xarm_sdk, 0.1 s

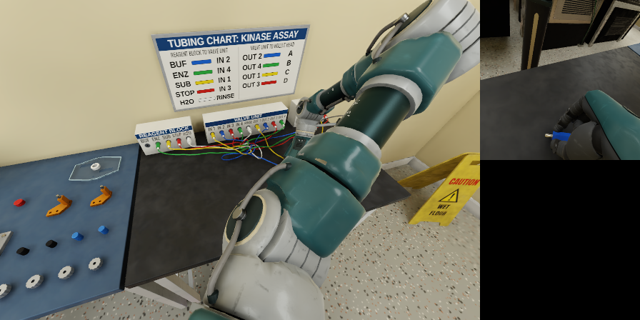R -16 -528 28, -28 3 -96, 35 94 -7, 0, tips 12 36 124, 17 58 126, 7 45 62, -10 44 55, -22 42 51. Base. Head -72 46. Camera 74 -83 516, 21 -66 -72, -95 -31 0
arm.set_servo_cartesian([-15.9, -528.1, 27.7, -175.9, -15.8, 158.6])
arm.set_gripper_position(1)
arm.move_thumb(11.9, 36.4, 124.3)
arm.move_index(16.5, 57.9, 125.6)
arm.move_middle(6.7, 45.0, 62.1)
arm.move_ring(-10.2, 43.5, 55.4)
arm.move_little(-21.9, 41.9, 50.7)
base.move(0.0, 0.0, 0.0)
head.move(-72.2, 46.0)

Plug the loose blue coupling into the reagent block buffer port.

arm.set_servo_cartesian([-21.4, -526.6, 27.2, -175.9, -15.9, 158.6])
arm.set_gripper_position(0)
arm.move_thumb(17.9, 56.4, 117.3)
arm.move_index(18.5, 38.9, 118.6)
arm.move_middle(6.7, 45.0, 63.0)
arm.move_ring(-10.2, 43.6, 56.2)
arm.move_little(-21.4, 41.9, 50.8)
base.move(-0.1, 0.0, 0.0)
